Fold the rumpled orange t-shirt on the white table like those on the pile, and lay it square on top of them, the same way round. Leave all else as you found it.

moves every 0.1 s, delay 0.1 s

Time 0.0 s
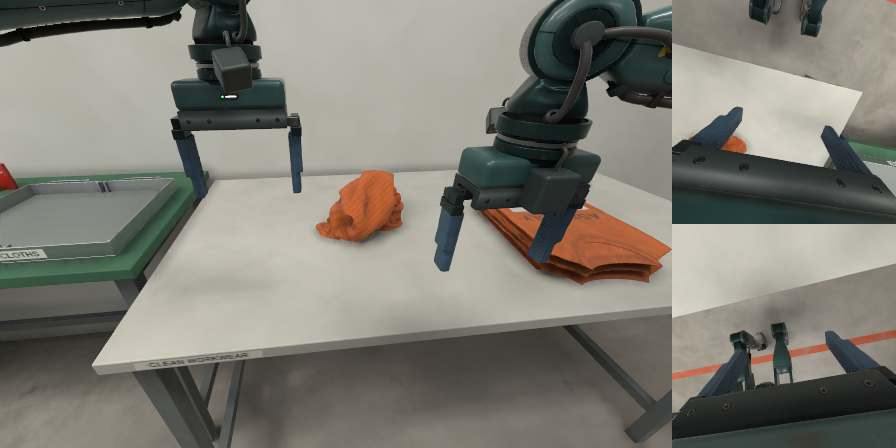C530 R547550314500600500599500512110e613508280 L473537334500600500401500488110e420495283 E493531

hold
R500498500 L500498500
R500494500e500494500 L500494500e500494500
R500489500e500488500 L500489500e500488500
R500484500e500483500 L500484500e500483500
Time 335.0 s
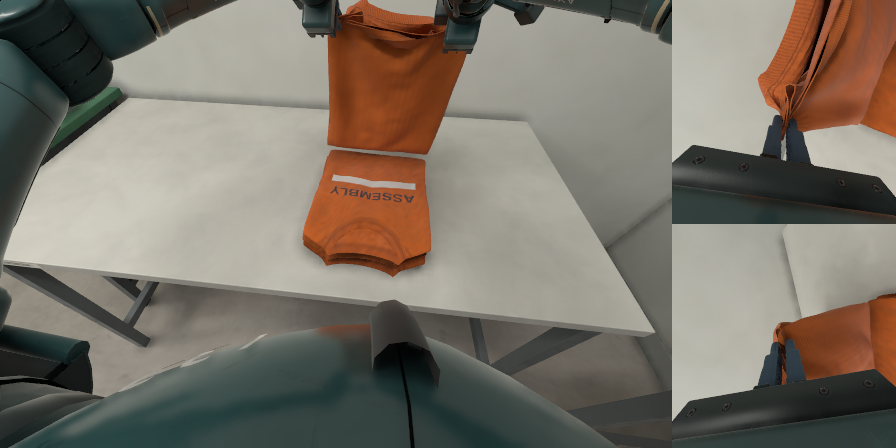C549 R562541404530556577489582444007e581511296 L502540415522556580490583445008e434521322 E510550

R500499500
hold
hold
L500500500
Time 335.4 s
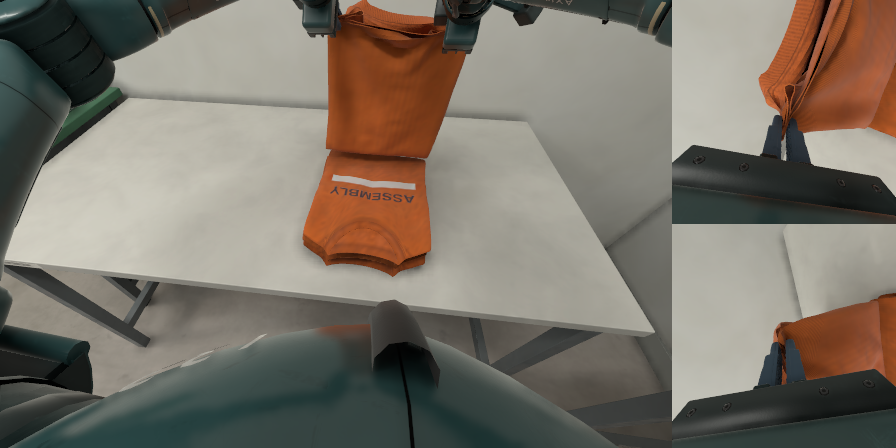C549 R562541405530556577489583445007e580512296 L502540416522556580490583445008e435521322 E510550

hold
hold
hold
hold
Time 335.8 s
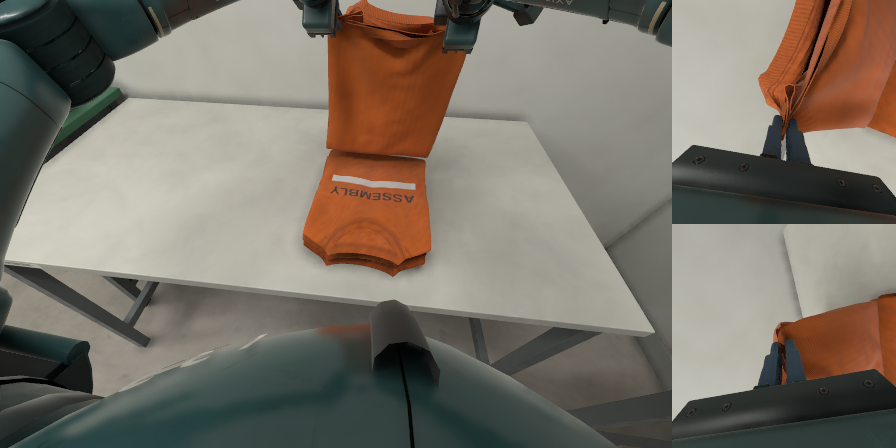C549 R562541405530556577489583445007e580512296 L502540416522556580490583445008e435521322 E510550

hold
hold
hold
hold
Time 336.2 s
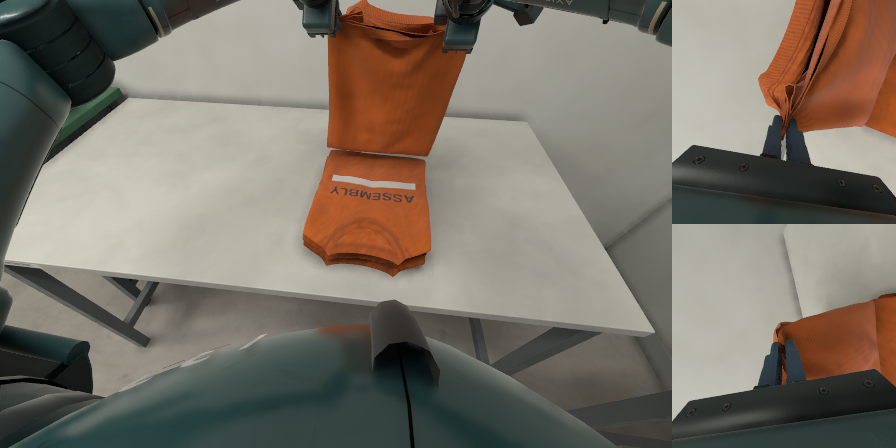C549 R562540405530556577489583445007e580512296 L502540416522556580490583445008e435521322 E510550

hold
hold
hold
hold
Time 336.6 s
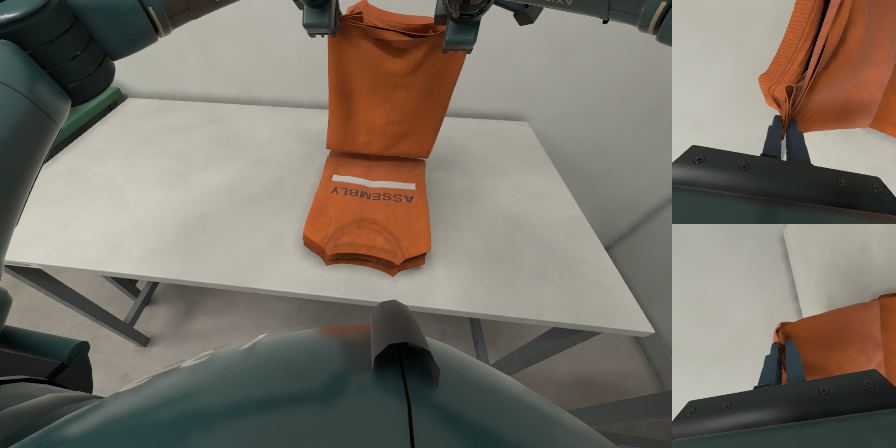C549 R562540405530556577489583445007e580512296 L502540416522556580490583445008e435521322 E510550

hold
hold
hold
hold
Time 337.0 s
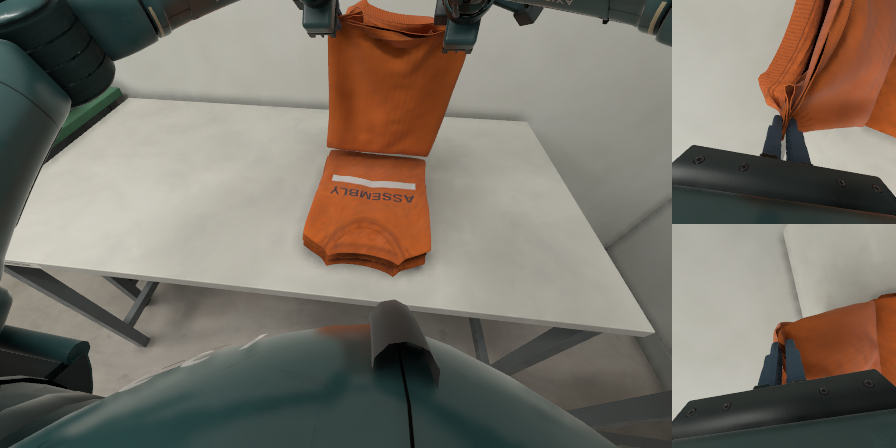C549 R562540405530556577489583445007e580512296 L502540416522556580490583445008e435521322 E510550

hold
hold
hold
hold
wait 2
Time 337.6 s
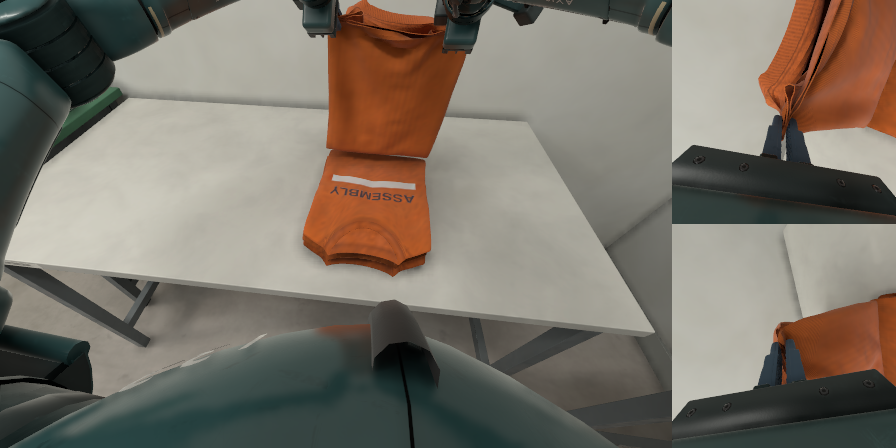C549 R562541405530556577489583445007e580512296 L502540416522556580490583445008e435521322 E510550

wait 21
R501503503501500499500 L500503503
R501507506 L501508507
R501513507 L501513508
R502515506 L501516506
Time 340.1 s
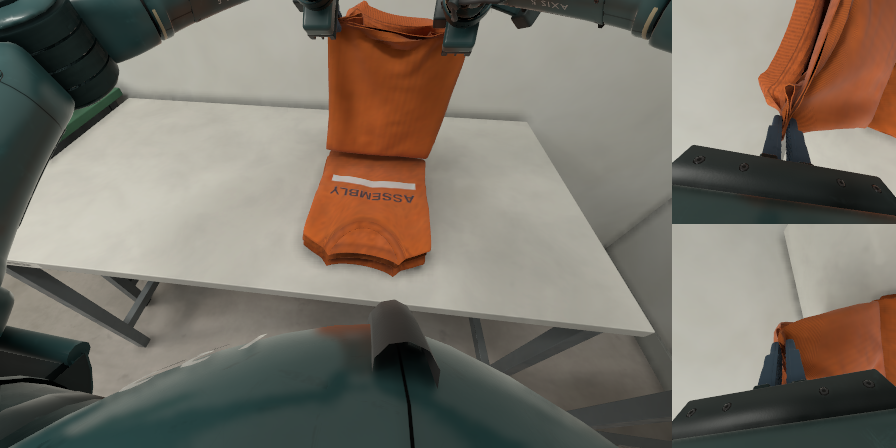C549 R562542406531555578490583445007e580513297 L503542417522556580490583445008e436522323 E510550

R500518501 L500518501501500500500
R499518495 L499520496
R498519490 L497520491
R498518488e509499497 L498519487
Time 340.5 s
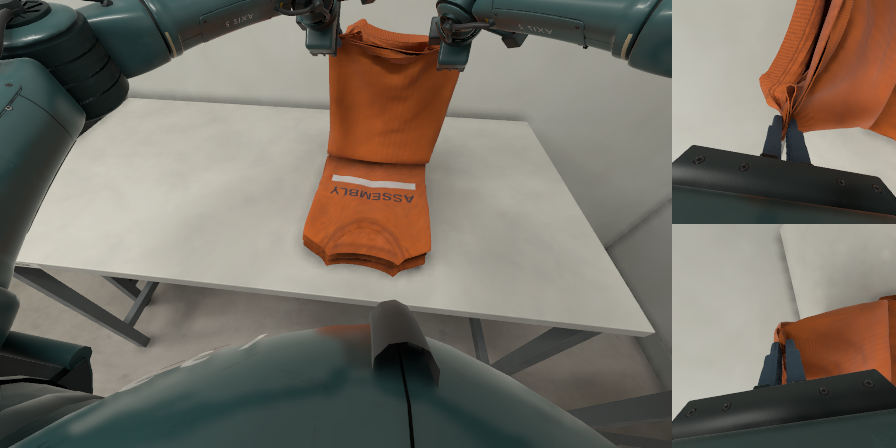C549 R562549406531555578490583445007e580516297 L503550418522556580490583445008e435526323 E510550

R498517487 L497518485
R497515486 L497516485
R497514484 L496515484
R497513482499500501500 L496515482499500501500
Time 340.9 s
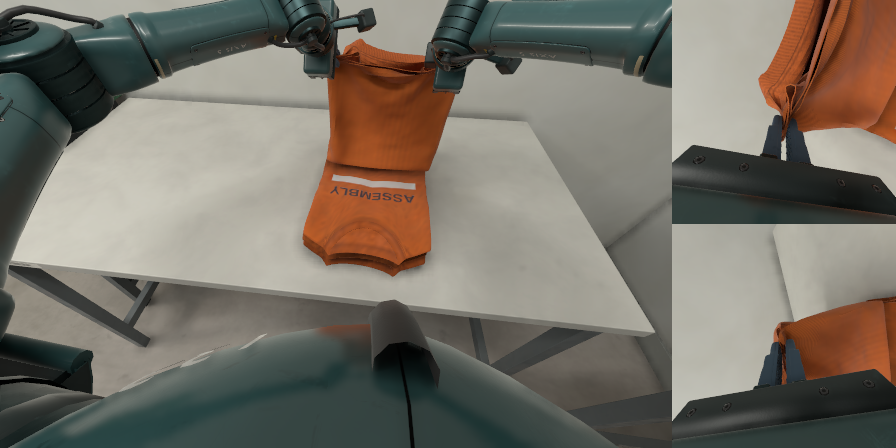C549 R561557401531555578490583445007e584516296 L502557412523555580490583445008e429529323 E510550

R497512482 L497514481e488502497
R497513482499500500500 L497514481499500500500e487501496
R496513482499500500500 L497514482499500500500
R497513482 L496514483
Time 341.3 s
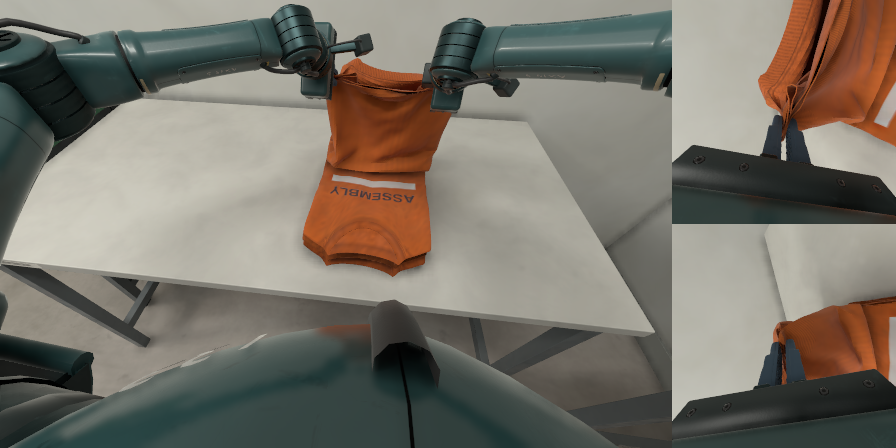C549 R560562394531556577490582444007e588515294 L500563404522557579489582444008e424530321 E510550

R497513483499500500500 L497514483499500500500
R497514483 L496515482498500500500
R496514483498500501500 L497515482
R497513482e504498498 L497514482499500501500
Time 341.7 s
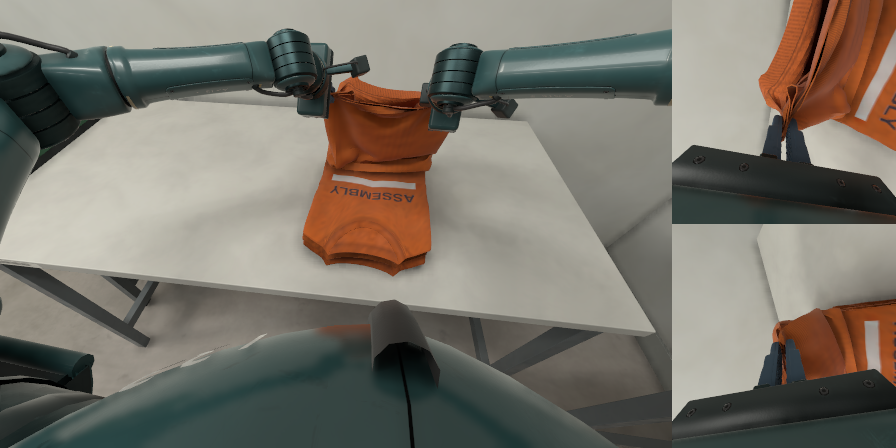C549 R558568386531557576490582443007e591516293 L499569397522558578489581443008e419532320 E510550

R497513483 L497514482499500501500
R497513483499500500500 L496514483498500500500
R497513484498500500500 L497514484
R498510487498500500500 L498511486499500500500
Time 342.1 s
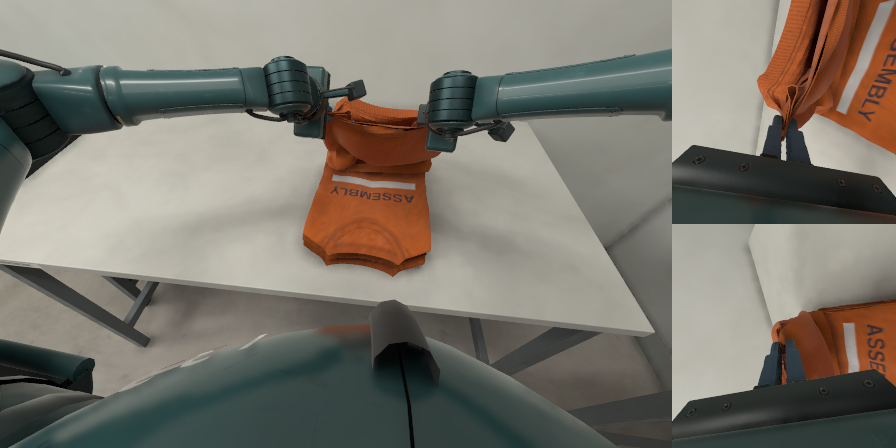C549 R557573380530558575489581442007e594516292 L497575390522559577489580442008e416535319 E510550

R498508490 L498508489
R499506493 L498506493499500501500
R500503496 L499503497
hold
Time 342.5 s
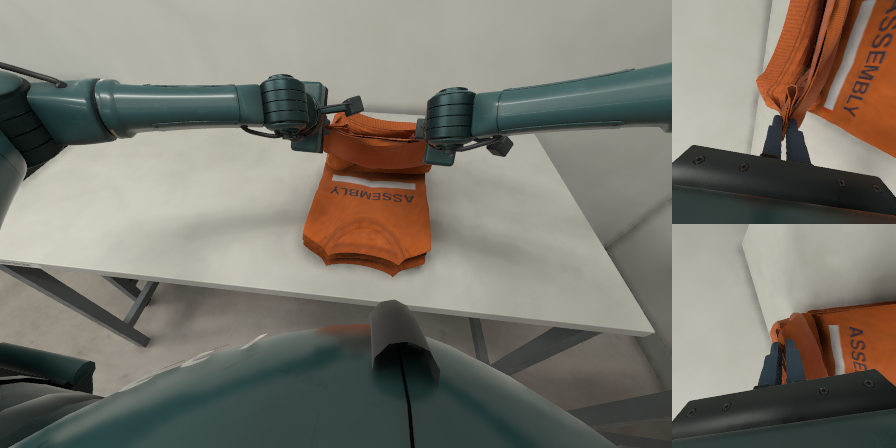C549 R556578375530560574489579440007e595517291 L496580384522561576488579440008e414537318 E510550

hold
hold
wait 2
R500495502 L501495502500500499500
R500490505500501501500 L501489504
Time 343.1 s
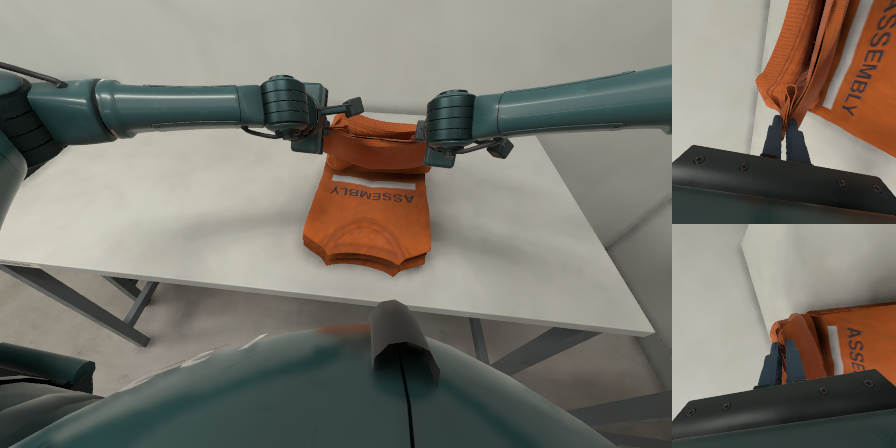C549 R556578374530560574489579440007e595517291 L496580384521561576488579440008e414537318 E510550

R501484508 L501483507501500499500
R502480509 L502480509
R502477511501500500500 L502477511501500500500
R502477513 L502475513502500500500
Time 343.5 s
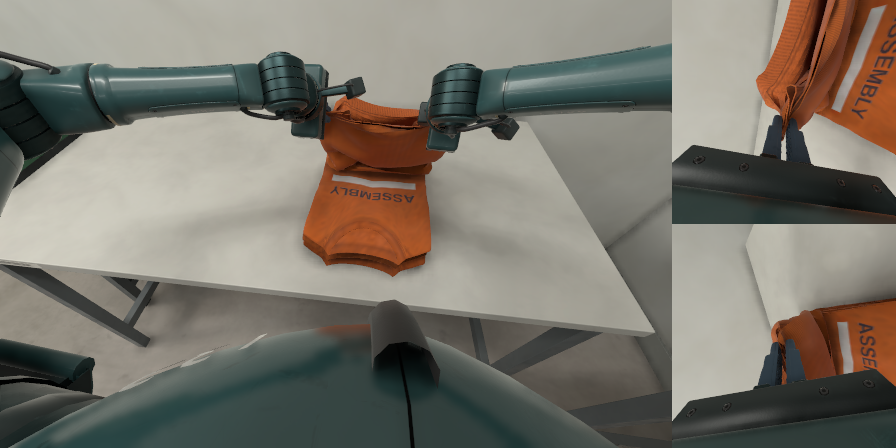C549 R557571377530561574488579440007e594515291 L497572387522560577489579440008e415534318 E510550

R502477514502500499500 L503475514
R502476515 L503475515501500500500
R503477515502500500500 L503476515502500500500e508487502
R503478516502500500500 L503475516
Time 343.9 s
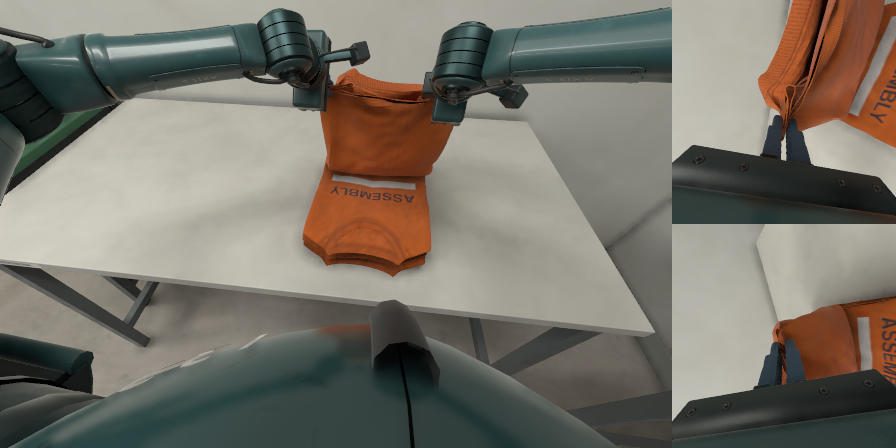C549 R557561383530559575488580441007e593512291 L498562394522559578489581442008e418530319 E510550

R503478516502500499500 L503477516502500499500
R503478516502500499500 L503477516
R503477517502500500500 L502476517502500500500
R504477517502500500500 L503474518503500500500
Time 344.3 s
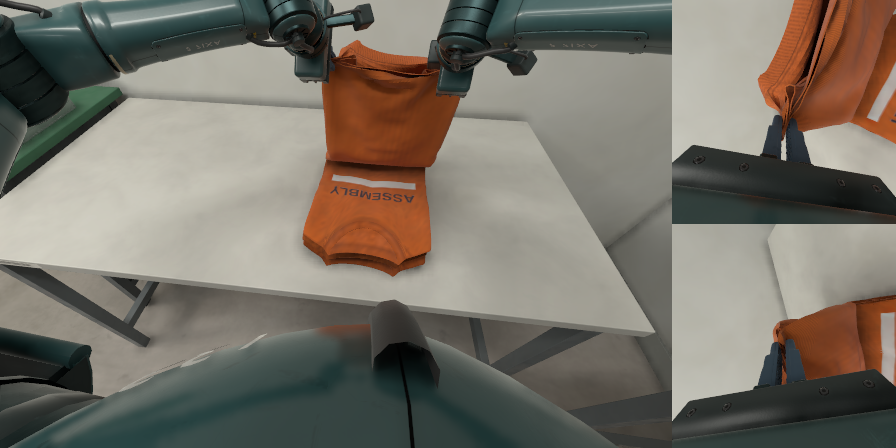C549 R559552390531557576489582443007e590510291 L499552401522557579490582443008e422525320 E510550

R504476519503500500500 L504475519
R504477520503500499500 L504476520502500500500
R504481521503500499500 L504479521503500499500
R505486522 L503485522503500499500
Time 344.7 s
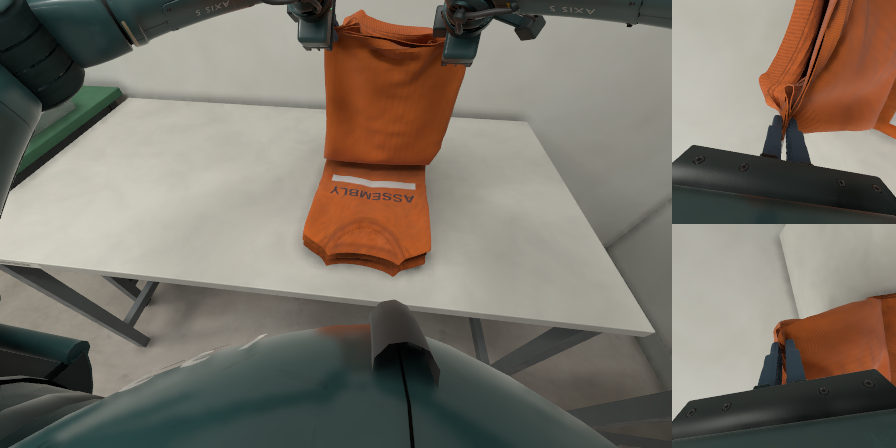C549 R560542398531554578489583446007e586509293 L501542409522555581490583446008e428522321 E510550

R505494525503500500500 L504492526503500499500
R505499528504500499500 L505498529504500499500
R506503530504500499500 L506503529504500499500
R505505528504500499500 L505505527504500500500
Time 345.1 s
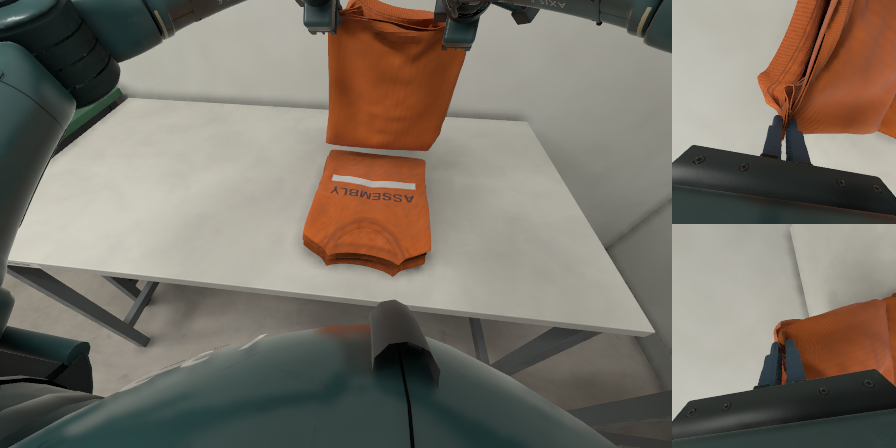C549 R562539408531552580490585449007e579512297 L503539419523552583491586449008e436522323 E510550

R504510519 L503509519503500500500
R502515510 L502514510
R501519504 L501519505
R500522502 L501522503
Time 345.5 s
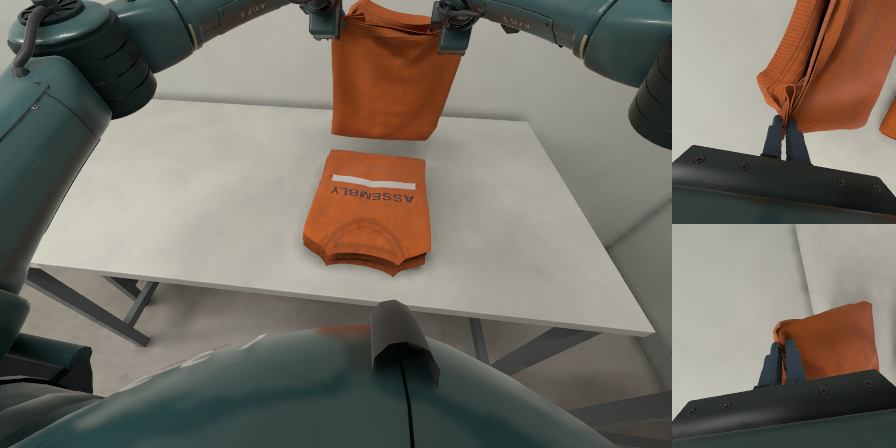C549 R564544416531549581491587451007e571519300 L504543427523548584491587452008e443525324 E510550

R500521500501500500500 L500522501
R500516500 L500516500
R500508500 L499508500
R500503500
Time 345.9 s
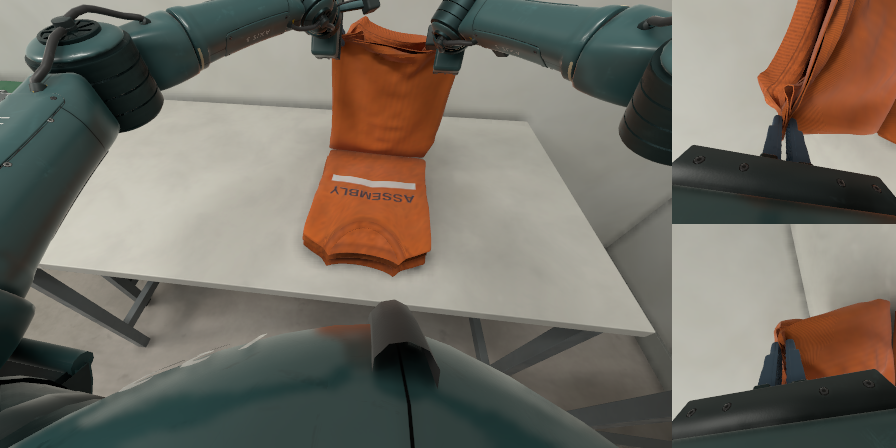C549 R564552417531548582491587452007e572523301 L505551428523548584491587452008e443529324 E510550

hold
hold
hold
hold
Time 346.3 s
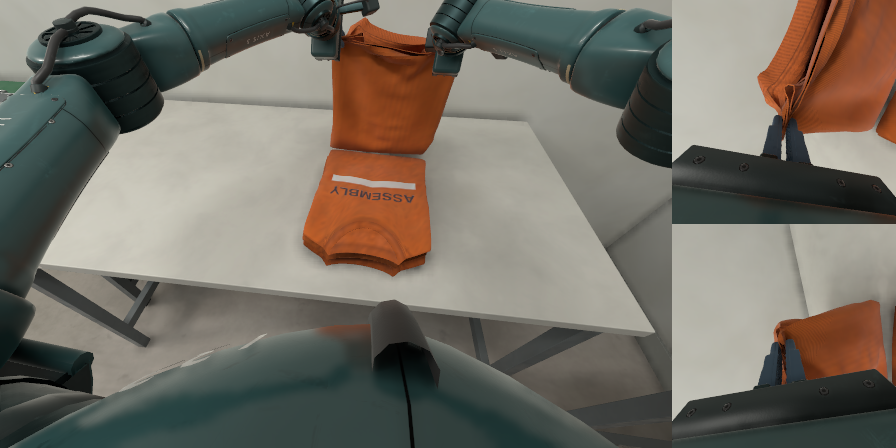C549 R564552417531548582491587452007e572523301 L504552428523548584491587452008e443529324 E510550

hold
hold
hold
hold
